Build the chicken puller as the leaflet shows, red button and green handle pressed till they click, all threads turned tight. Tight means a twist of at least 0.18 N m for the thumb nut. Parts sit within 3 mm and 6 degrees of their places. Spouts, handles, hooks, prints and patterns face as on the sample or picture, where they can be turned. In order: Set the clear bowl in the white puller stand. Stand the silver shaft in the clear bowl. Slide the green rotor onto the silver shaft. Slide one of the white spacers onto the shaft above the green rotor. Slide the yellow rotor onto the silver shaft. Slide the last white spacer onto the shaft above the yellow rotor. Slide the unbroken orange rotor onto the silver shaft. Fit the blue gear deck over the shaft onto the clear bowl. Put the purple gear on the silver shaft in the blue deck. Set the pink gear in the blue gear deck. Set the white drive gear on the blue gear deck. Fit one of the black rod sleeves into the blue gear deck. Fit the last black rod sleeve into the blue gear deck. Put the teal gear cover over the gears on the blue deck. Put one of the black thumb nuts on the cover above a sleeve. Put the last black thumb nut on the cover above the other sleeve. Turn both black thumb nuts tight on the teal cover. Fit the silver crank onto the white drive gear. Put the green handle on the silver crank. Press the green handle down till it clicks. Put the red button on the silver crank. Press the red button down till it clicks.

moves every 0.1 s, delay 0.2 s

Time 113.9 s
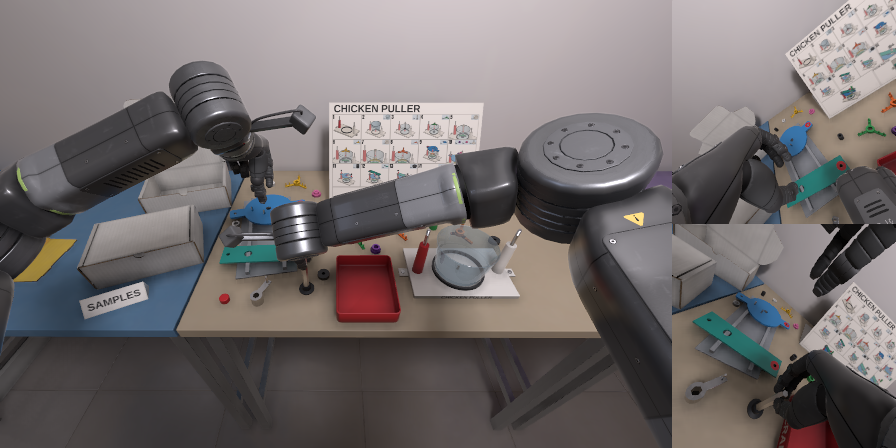C540 R484610349500600505496495600004t515537623i523555625m506556624r490540560l479540554e559535308 L467573361500600505509505401029t515475624i524431625m506431625r490460566l479460560e401552304

R526458487500505500500
R541457485500507500500r500501499l500501499
R551464485500509500500
R559471488500510500500
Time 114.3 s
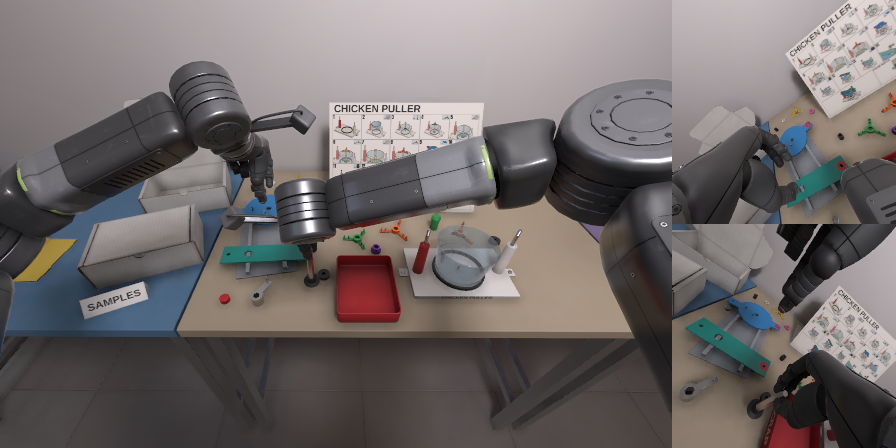C540 R490598346500600506500494600004t515537623i523555625m506556625r490541557l478541552e565526305 L467573361500600505509505401029t515475624i524431625m506431625r490460566l479460560e401552304

R561477493500510500500r500501499l500500499
R563482498500511500500
R564485502500512500500
R564488506500512500500e542498474
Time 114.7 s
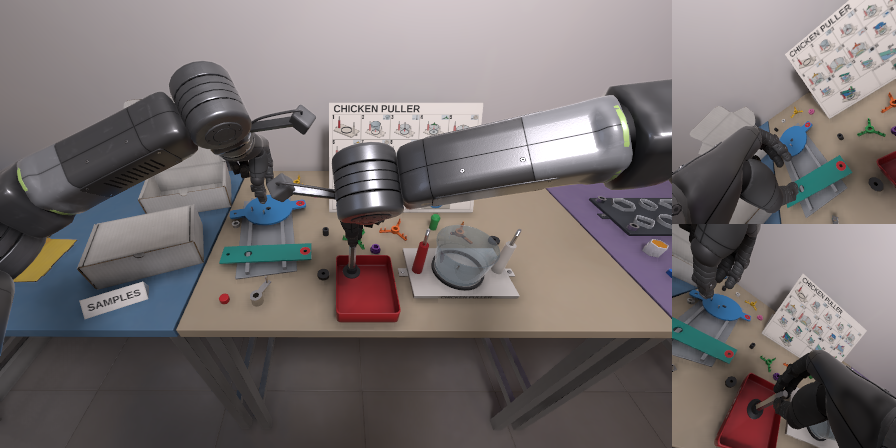C540 R512585342500600506513494599004t515537623i523555625m506556625r490542557l478542551e584518297 L467573361500600505509505401029t515475624i524431625m506431625r490460566l479460560e401552304

R563490510501511499500
R561492514501511499500
R561494519501511500500
R560497523500510500500
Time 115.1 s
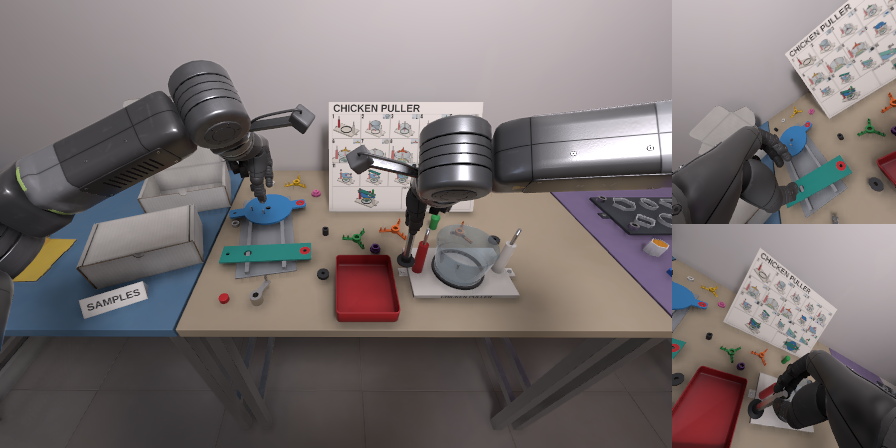C540 R538580344501600507530493595004t515537623i523555625m506556625r490542556l478541551e602517287 L467573361500600505509505401029t515475624i524431625m506431625r490460566l479460560e400552304

R556501526500508499500
R547508527501506499500e512511494
R534517523501504500500e506511500
R518531514501503500500
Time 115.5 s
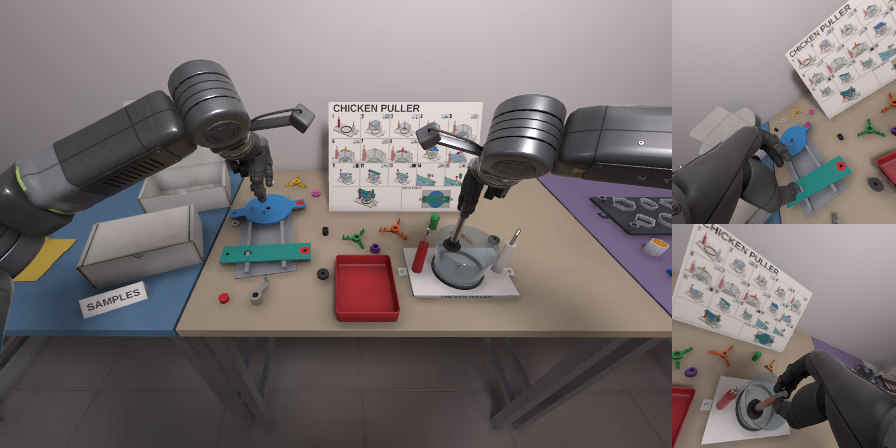C540 R564579354502600507543493590004t515537623i523555625m506556625r490542556l478541551e613522279 L467573361500600505509505401029t515475624i524431625m506431625r490460566l479460560e400552304

R506543504
R499539499
R498527498
R499513499
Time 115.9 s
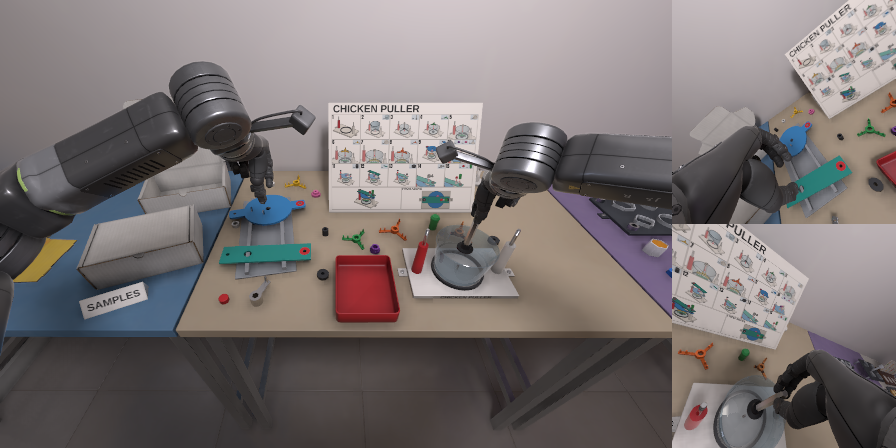C540 R573592361503600507547493588004t515537623i523555625m506556625r490542556l478541551e615528281 L467573361499600505509505401029t515475624i524431625m506431625r490460566l479460560e400552304

R499507498
R499501499
hold
R500499499
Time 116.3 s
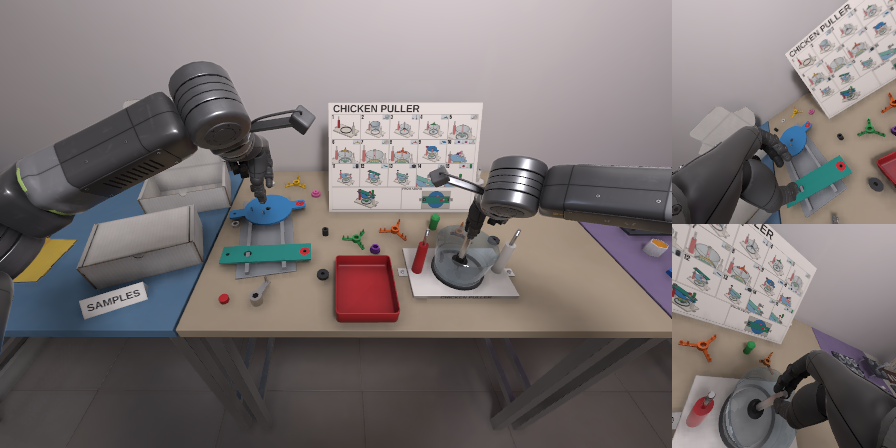C540 R573600361503600507547492588004t515537623i523555625m506556625r490542556l478541551e615532282 L467573361499600505509505401029t515475624i524431625m506431625r490460566l479460560e400552304

hold
hold
hold
R499498499
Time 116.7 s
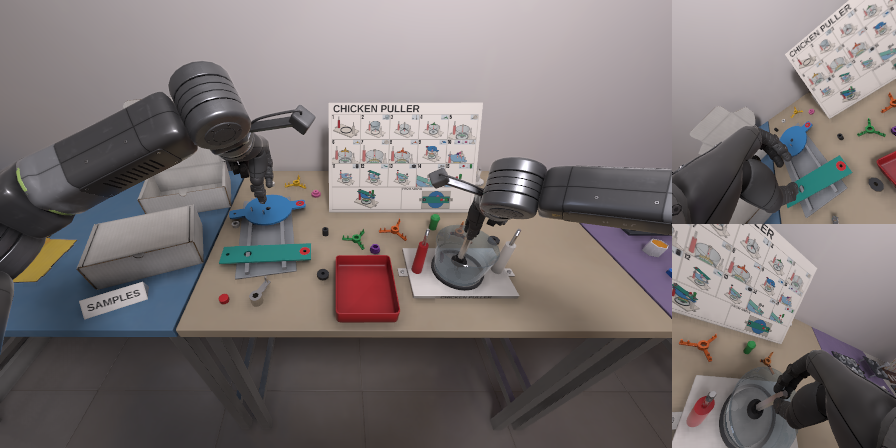C540 R573601361503600507547492588004t515537623i523555625m506556625r490542556l478541551e615532282 L467573361499600505509505401029t515475624i524431625m506431625r490460566l479460560e400552304

R498498499
hold
hold
hold
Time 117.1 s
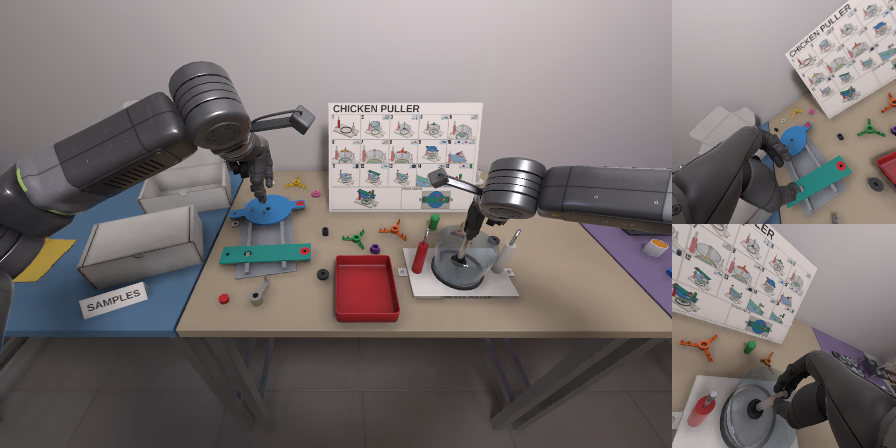C540 R573600361503600507547492588004t515537623i523555625m506556625r490542556l478541551e615532282 L467573361499600505509505401029t515475624i524431625m506431625r490460566l479460560e400552304

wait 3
R500500498
R501501498499501500500
R501502498
R501502498499501500500
R501502499500501499500
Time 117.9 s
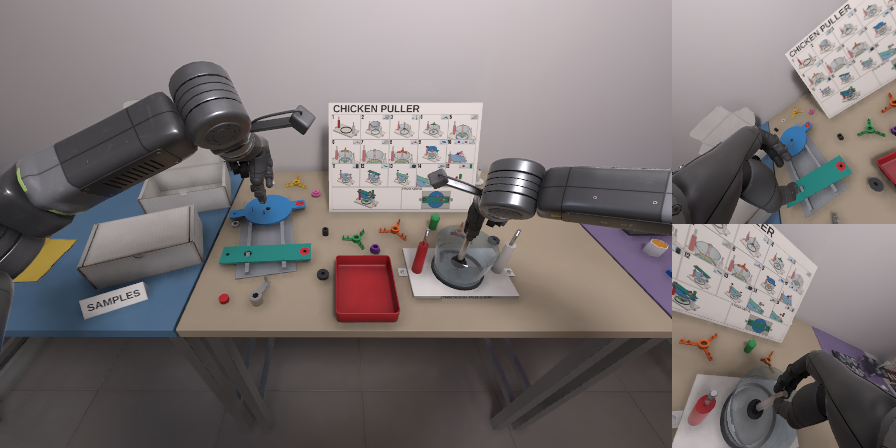C540 R573601361503600506548493588004t515537623i523555625m506556625r490542556l478541551e615532283 L467573361499600505509505401029t515475624i524431625m506431625r490460566l479460560e400552304

R500502499
R499503499
R499503499
R500503499
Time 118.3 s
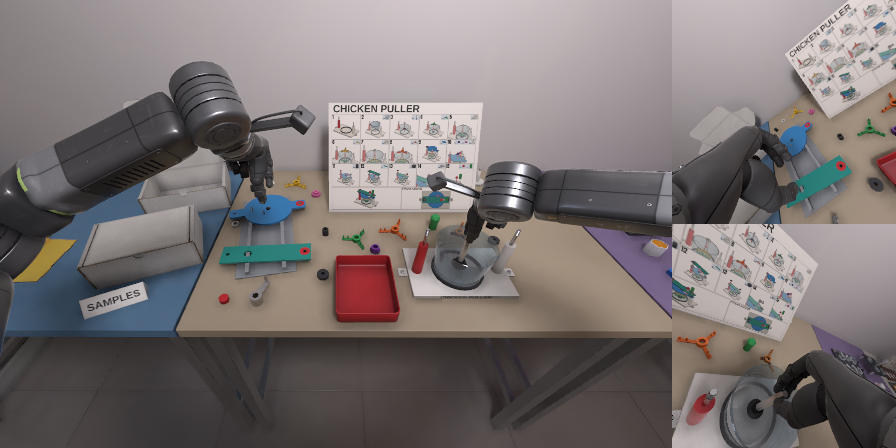C540 R573603361504600506549493587004t515537623i523555625m506556625r490542556l478541551e615533283 L467573361499600505509505401029t515475624i524431625m506431625r490460566l479460560e400552304

R500502499
R500501499
hold
hold
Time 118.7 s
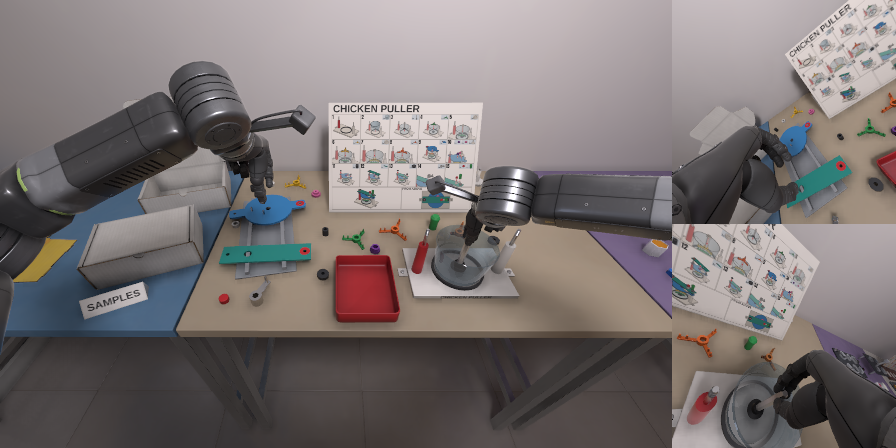C540 R573604361504600506549493587004t515537623i523555625m506556625r490542556l478541551e615534284 L467573361499600505509505401029t515475624i524431625m506431625r490460566l479460560e400552304

hold
R500495499
R500492499
R500490499
R500491499
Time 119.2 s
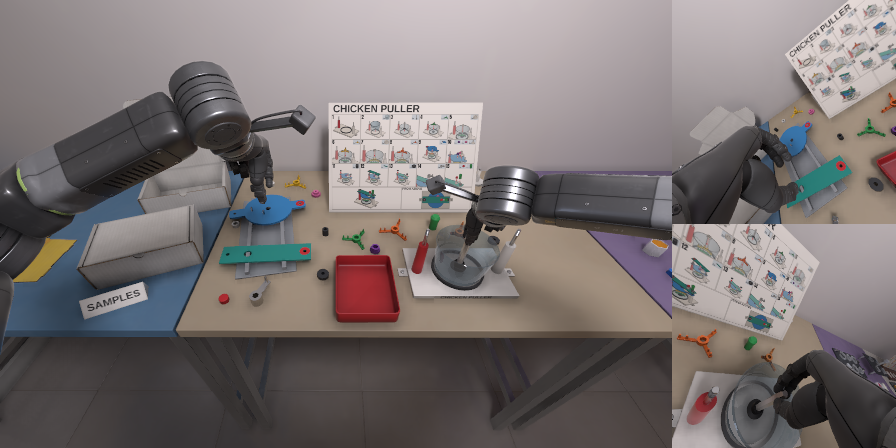C540 R573604361504600506549493587004t515537623i523555625m506556625r490542556l478541551e615534283 L467573361499600505509505401029t515475624i524431625m506431625r490460566l479460560e400552304

R500494499
hold
hold
hold
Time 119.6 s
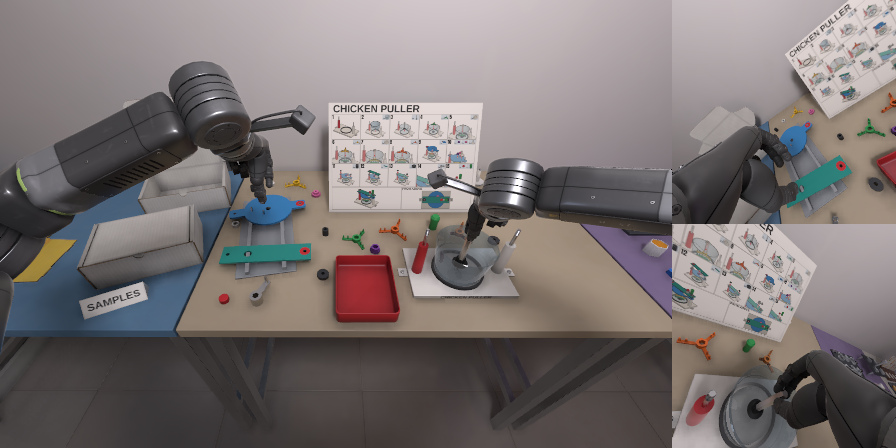C540 R573601361504600506549493587004t515537623i523555625m506556625r490542556l478541551e615532283 L467573361499600505509505401029t515475624i524431625m506431625r490460566l479460560e400552304

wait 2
R499501498500502500500
R499502499500503500500
R499503499
R499502499
hold
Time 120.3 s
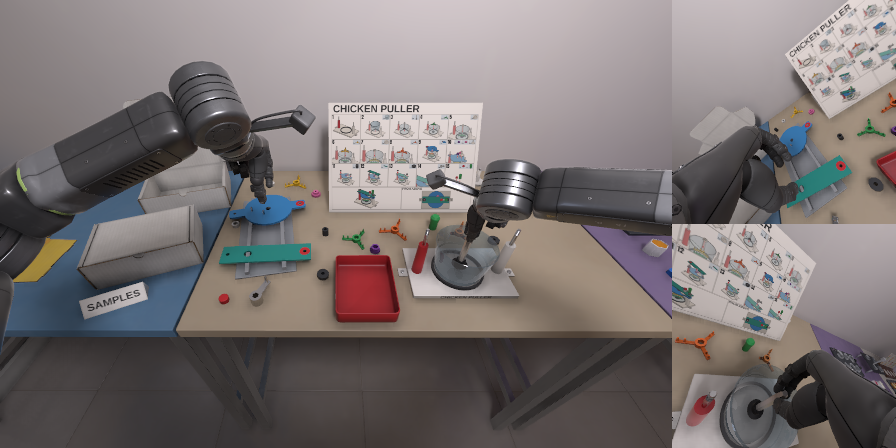C540 R573602361504600506550493586004t515537623i523555625m506556625r490542556l478541551e614533284 L467573361499600505509505401029t515475624i524431625m506431625r490460566l479460560e400552304

R500499498
R501499498
R502499499
hold
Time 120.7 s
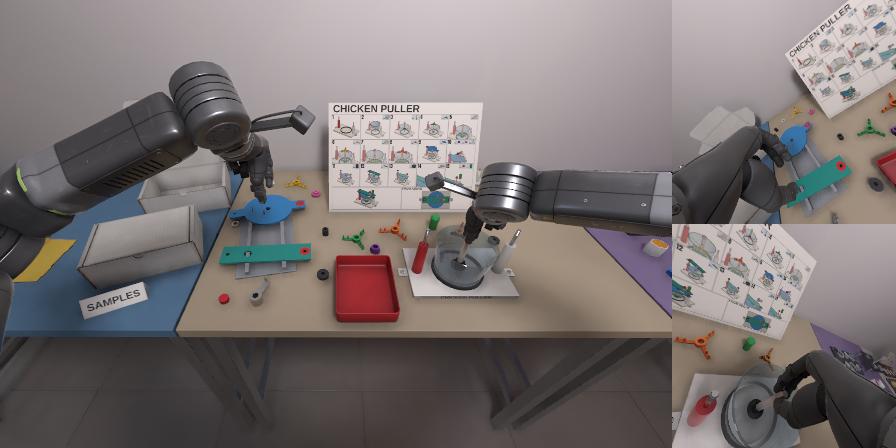C540 R573603360504600506551493586004t515537623i523555625m506556625r490542556l478541551e614533284 L467573361499600505509505401029t515475624i524431625m506431625r490460566l479460560e400552304

R501500500
R499500500
hold
R498499499
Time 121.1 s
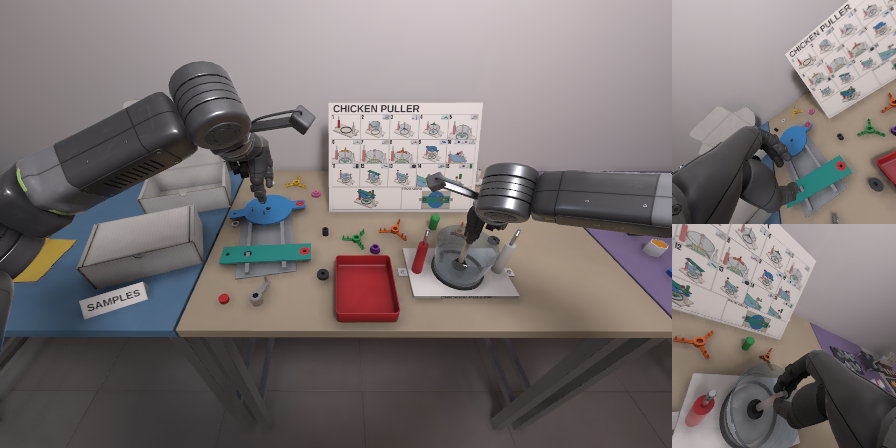C540 R573603361504600506551493586004t515537623i523555625m506556625r490542556l478541551e614533284 L467573361499600505509505401029t515475624i524431625m506431625r490460566l479460560e400552304

hold
R499500498
R500500497
R501500498
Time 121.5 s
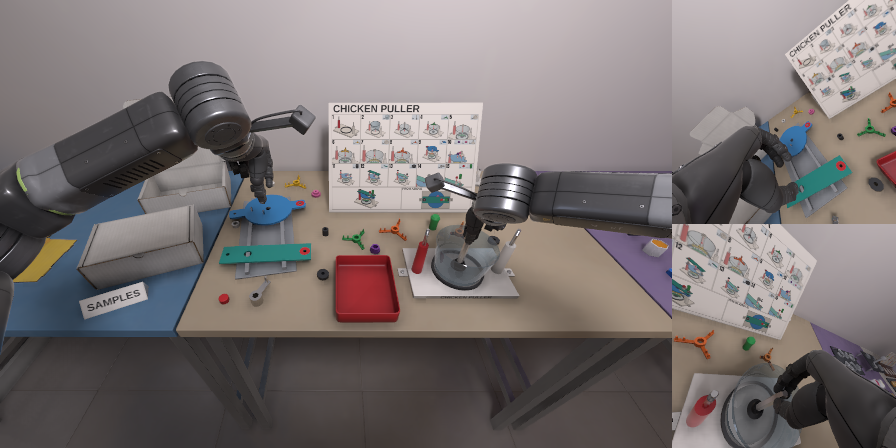C540 R573604361504600506551493586004t515537623i523555625m506556625r490542556l478541551e614533284 L467573361499600505509505401029t515475624i524431625m506431625r490460566l479460560e400552304

R502499499
R501499500
R500499501
hold
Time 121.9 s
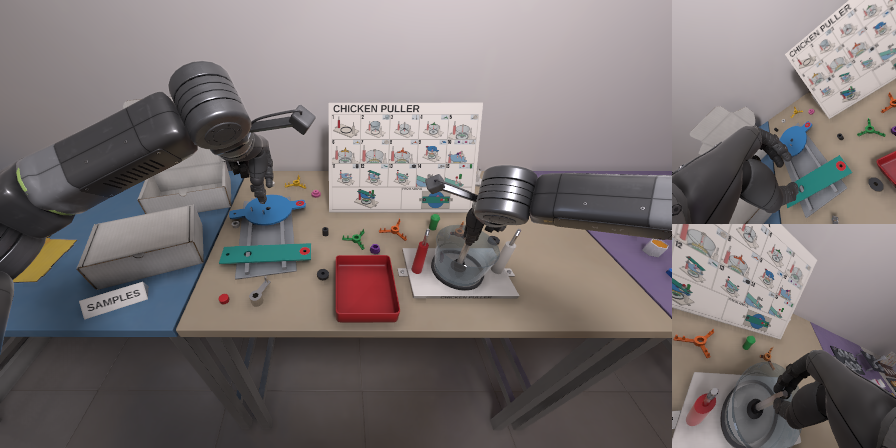C540 R573604360504600506551493586004t515537623i523555625m506556625r490542556l478541551e614534284 L467573361499600505509505401029t515475624i524431625m506431625r490460566l479460560e400552304

R498499500
R498500498
Re499497500
hold
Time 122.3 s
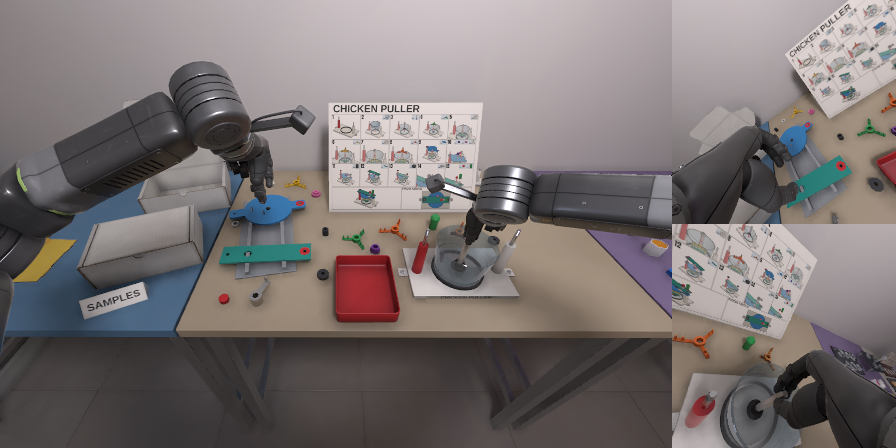C540 R573604361504600506551493586004t515537623i523555625m506556625r490542556l478541551e614534284 L467573361499600505509505401029t515475624i524431625m506431625r490460566l479460560e400552304

R500499499
hold
hold
hold
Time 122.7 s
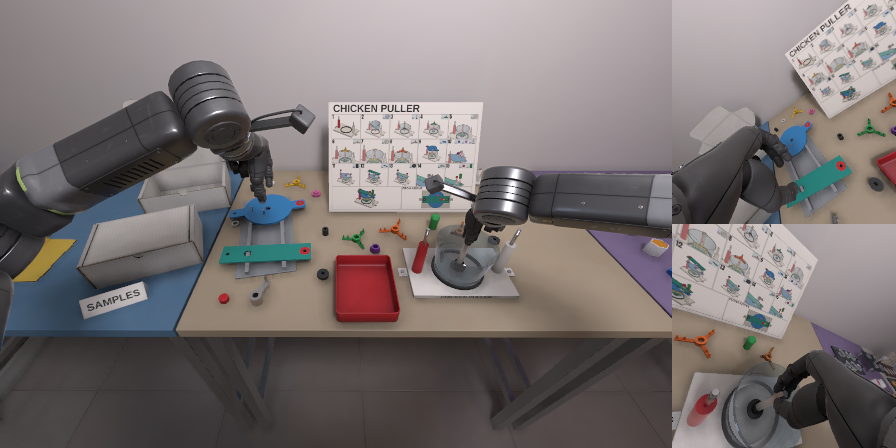C540 R573604361504600506551493586004t515537623i523555625m506556625r490542556l478541551e614533284 L467573361499600505509505401029t515475624i524431625m506431625r490460566l479460560e400552304

R500501499
R500503498
hold
R500500499
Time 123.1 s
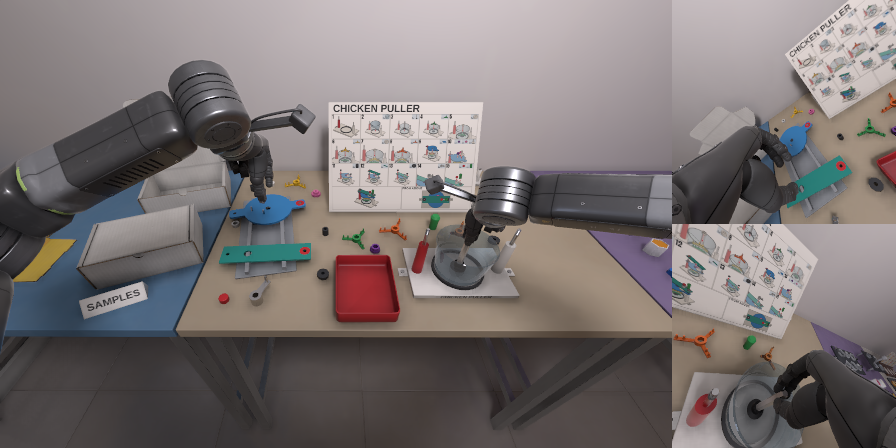C540 R573605361504600506551493586004t515537623i523555625m506556625r490542556l478541551e614533284 L467573361499600505509505401029t515475624i524431625m506431625r490460566l479460560e400552304

hold
hold
R500498499t502507498m500497499
Rt501502499i500498499m500499499
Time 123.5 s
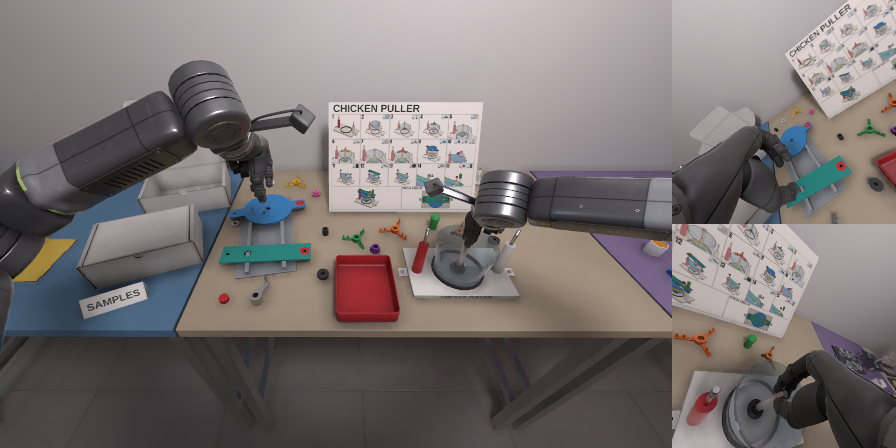C540 R573606361504600506551493586004t515537623i523555625m506556625r490542556l478541551e614534284 L467573361499600505509505401029t515475624i524431625m506431625r490460566l479460560e400552304

Rt500499500i500501500m500501500
R500498499i500502500
Rt500499500i500502500m500502500
R500497499t500498500i500502500m500503500
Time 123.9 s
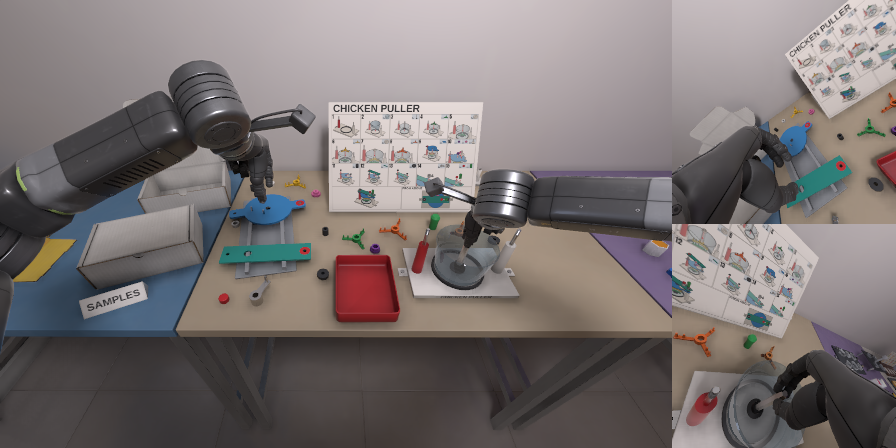C540 R573606361504600506551493586006t515536624i524556625m506557625r490542556l478541551e614534284 L467573361499600505509505401029t515475624i524431625m506431625r490460566l479460560e400552304

R500490499t500494500i500507500m500507500r500499501l500499501
R499479498500499500500t500493500i500510500m500509500r500497503
R494463497500492500500i500508500r500499506l501498505
R488450495500484501500i500503500m500503500r500499505l501499504
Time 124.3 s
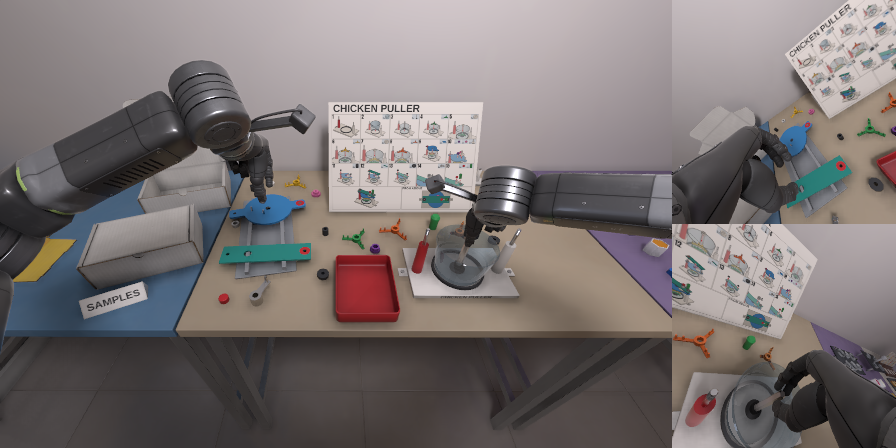C540 R573603361504600506551493586015t515532624i524562625m506562625r490542557l478541551e614533284 L467573361499600505509505401029t515475624i524431625m506431625r490460566l479460560e400552304

R478445491499475501500
R471445488499470500500t500499501m500499501r500500502l500500502
R469446488499469500500r500500502e503482486
R473451489499473500500r500500502l500500502e500484490
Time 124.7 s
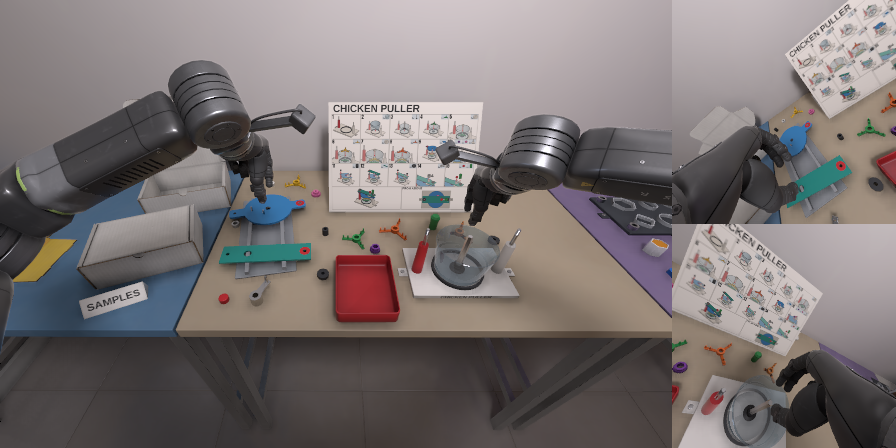C540 R567583358501600506526494596024t515528624i524567625m506567625r490540562l478540555e617527278 L467573361499600505509505401029t515475624i524431625m506431625r490460566l479460560e400552304

R481461493499481500500r500500502e499489494
R491474496500489500500r500500502l500500502e499494497
R498486498
hold
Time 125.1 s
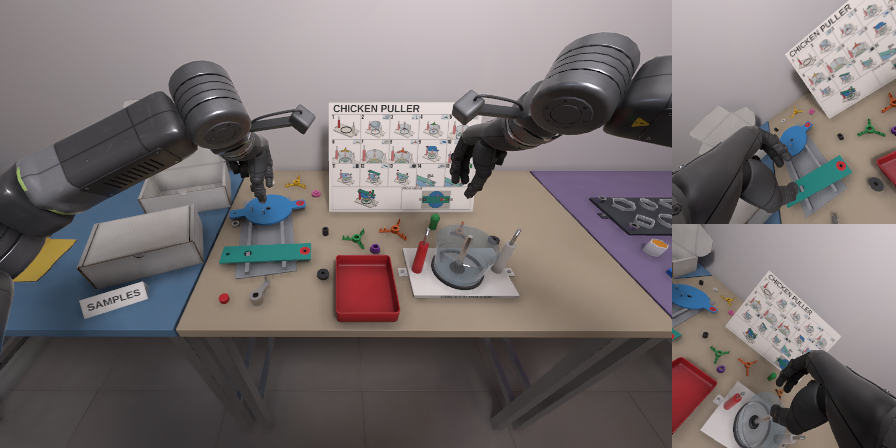C540 R557565355500600505493495600024t515527625i524567625m506566626r490540565l478539558e617520274 L467573361500600505509505401029t515475624i524431625m506431625r490460566l479460560e400552305

Rl501500501
hold
hold
hold
B503500498
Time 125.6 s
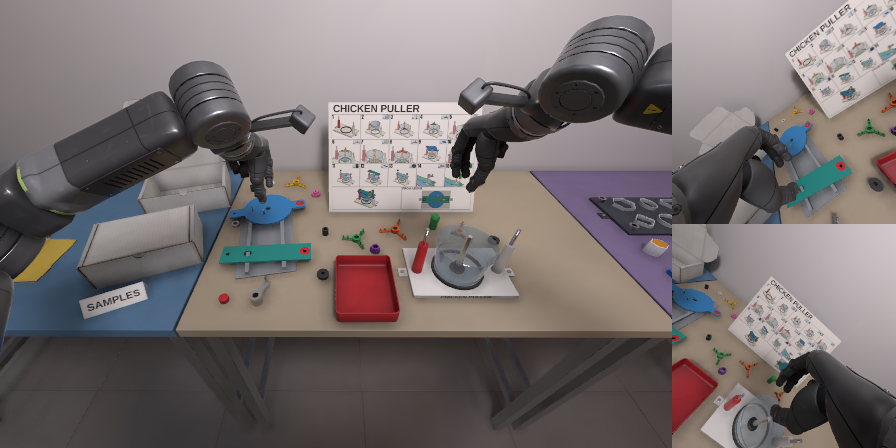C540 R557563354500600505491495599024t515527625i524567625m506566626r490540566l479539559e617519273 L467573361499600505509505401029t515475624i524431625m506431625r490460566l479460560e400552304

B511500492
B523500483
B534500475
B544499468
B551499463
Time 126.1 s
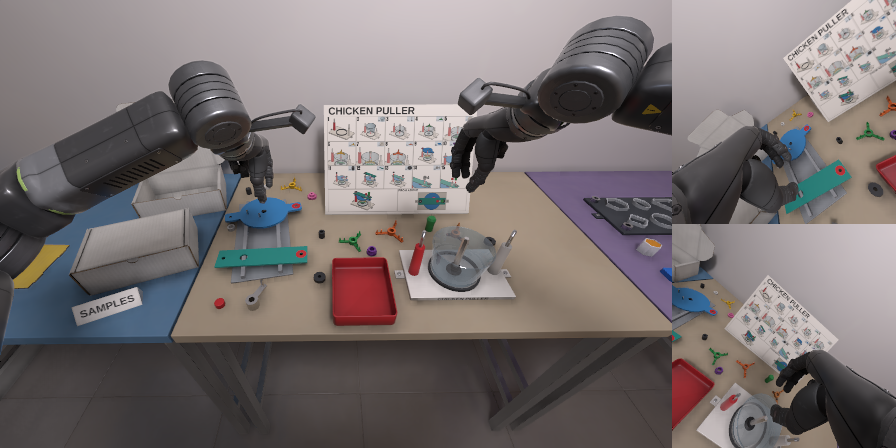C540 R557562355500600506491494599024t515527625i524567625m506566626r490540566l479539559e618520275 L467573361500600506509506401029t515475624i524431625m506431625r490460566l479460560e401552307

B556499460
B556498459
B555498459
B550499463
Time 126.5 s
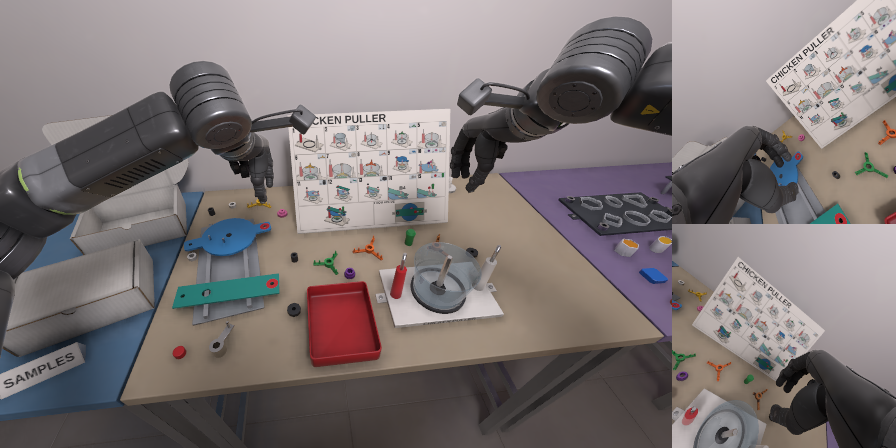C540 R557563355500600505491495599024t515527625i524567625m506566626r490540566l479539559e618519273 L467573361500600505509505401029t515475624i524431625m506431625r490460566l479460560e400552304

B544499467
R499498496500499500500 B536499473
B524500482
B513500491
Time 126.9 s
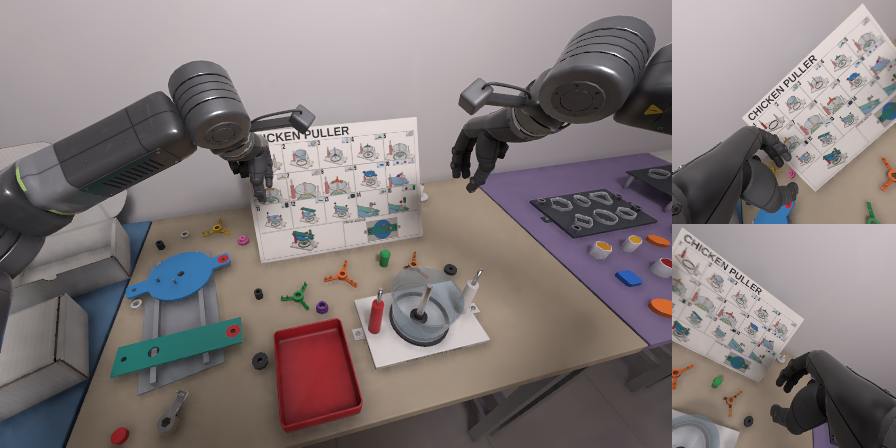C540 R557563354500600505491495599024t515527625i524567625m506566626r490540566l479539559e618519272 L467573360499600505509505401029t515475624i524431625m506431625r490460566l479460560e400552303

hold
hold
hold
hold
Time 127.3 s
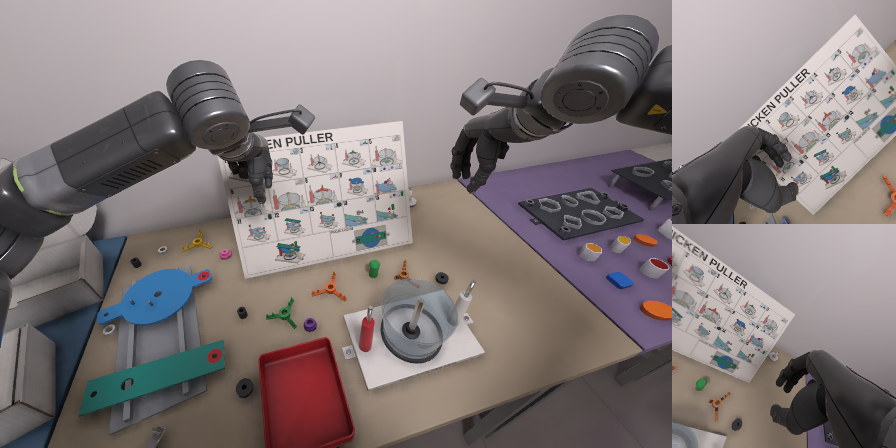C540 R557563353499600505490495599024t515527625i524567625m506566626r490540566l479539559e618519271 L467573359499600505509505401029t515475624i524431625m506431625r490460566l479460560e400552303

R500501504
hold
hold
hold
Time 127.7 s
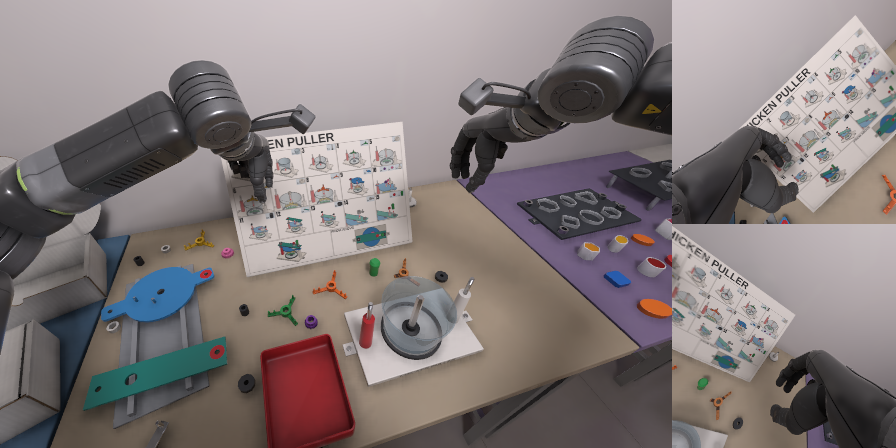C540 R557563355500600505490495599024t515527625i524567625m506566626r490540566l479539559e617520274 L467573361499600505510505401029t515475624i524431625m506431625r490460566l479460560e400552305

hold
hold
L500504498500501500500
L501513495500502500500
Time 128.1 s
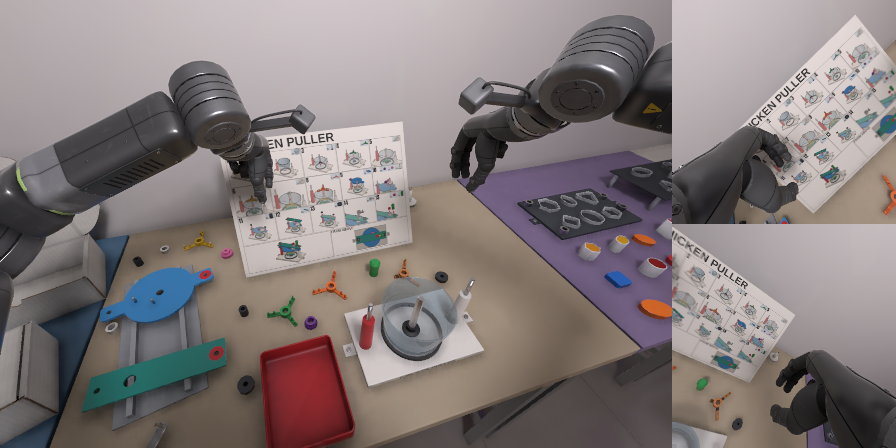C540 R557563354499600505490495599024t515527625i524567625m506566626r490540566l479539559e617519273 L467573361499600505509505401029t515475624i524431625m506431625r490460566l479460560e400552304

L503529486500506500500
L505543477500510500500
L506551469500513500500
L507553465500515500500
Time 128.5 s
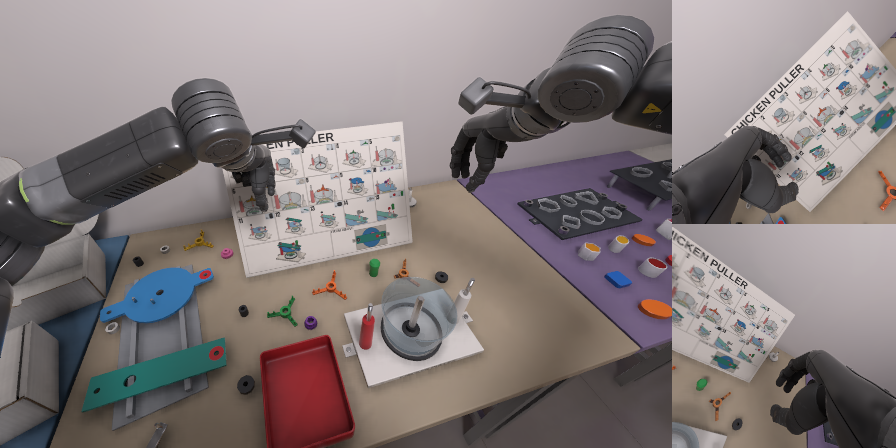C540 R557563355499600505490495599024t515527625i524567625m506566626r490540566l479539559e617519273 L468579358500600505505505400029t515475624i524431625m506431625r490460566l479460560e398555303

L508553464500516500500e481523480
L509551464500516499500e485520481
L508550466500514500500e488520483
L507546471500511500500e492520485
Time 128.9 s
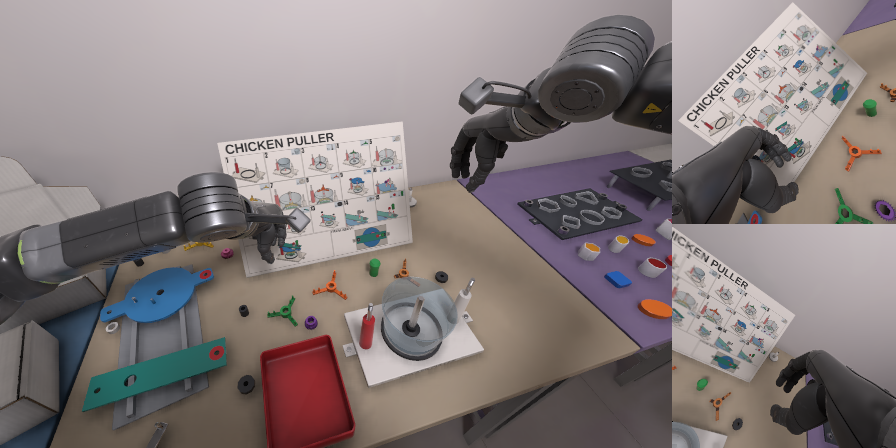C540 R557563355499600505490495599024t515527625i524567625m506566626r490540566l479539559e618519273 L471602345500600506484506401029t515475624i524431625m506431625r490460566l479460560e391566296

L504534481500507500500
L502521491
L500511497
L500505499
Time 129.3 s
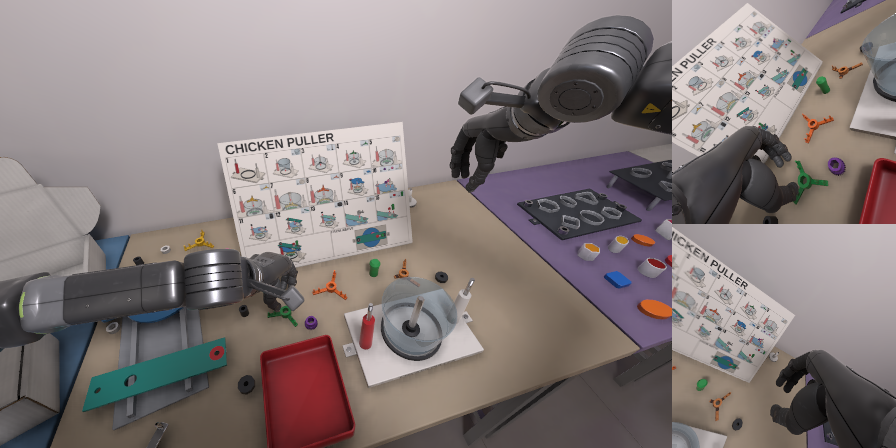C540 R557563355499600505490495599024t515527625i524567625m506566626r490540566l479539559e617520273 L474621333501600505468506405029t515475624i524431625m506431625r490460566l479460560e388574290

hold
hold
hold
L500506498
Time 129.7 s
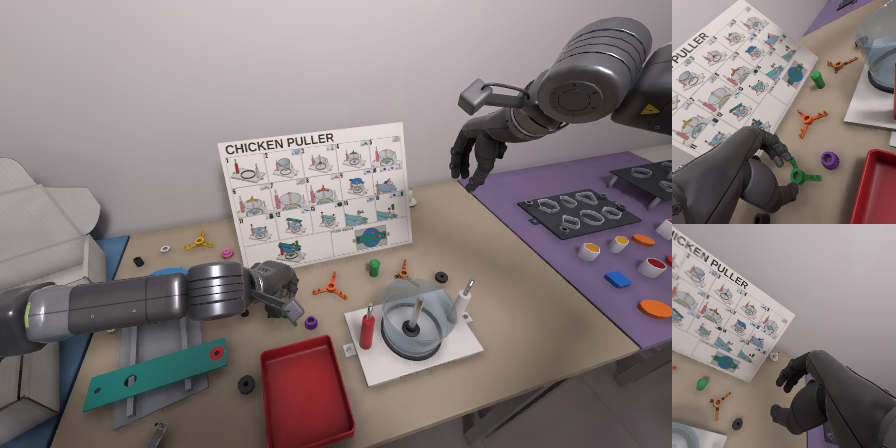C540 R557563355500600505490495599024t515527625i524567625m506566626r490540566l479539559e617520273 L474624333501600505468505405029t515475624i524431625m506431625r490460566l479460560e388576289

L500512497
L500513498
L500508499500500499500
L500506499
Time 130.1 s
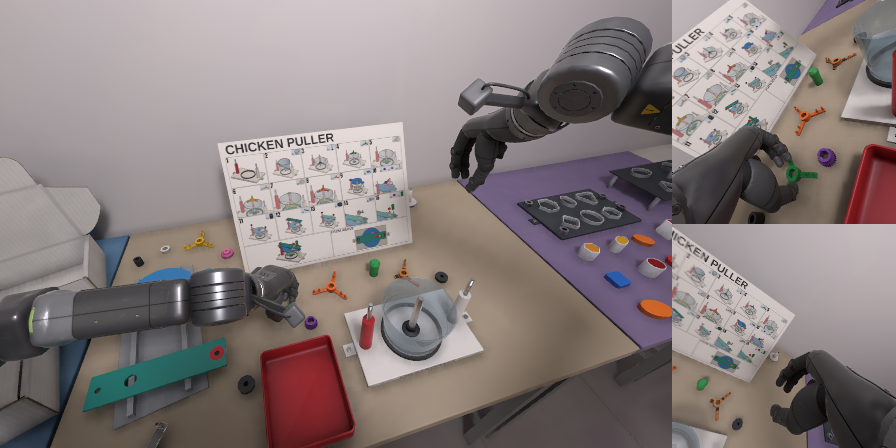C540 R557563355499600505490495599024t515527625i524567625m506566626r490540566l479539559e617520273 L474628332501600505468505405029t515475624i524431625m506431625r490460566l479460560e388577288

L499504499t500498500i500502500m500502500
L500501500t500495499m500502499l500500499
L500499501t500499500m500501500l500501500
hold
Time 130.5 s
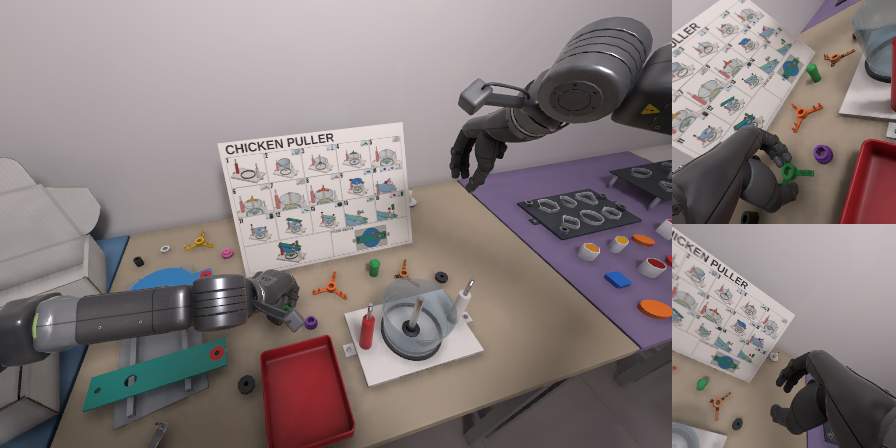C540 R557563355499600505490495599024t515527625i524567625m506566626r490540566l479539559e617520273 L474630332502600505468505405028t515474624i524432625m506432625r490460566l479460560e388579288

Lr500500501
Lt500498500i500503500m500502500
Lt500496500i500505500m500505500
Lt500495500i500505500
Lt500496500i500504500m501504500
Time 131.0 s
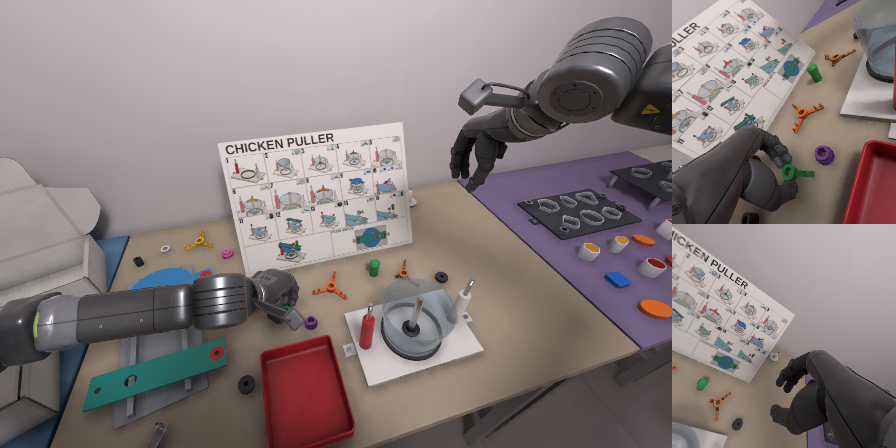C540 R557563355499600505490495599024t515527625i524567625m506566626r490540566l479539559e617520273 L474630333502600505468505405024t515473624i524434626m506434625r490460566l479461560e388579288

Lt500498499i500502499m500501499r500500499
Lt501493498i499503499m500502499r500500498l500499498
Lt501489497i499505498m500504498r500500497l501500497
Lr500500497l501499497
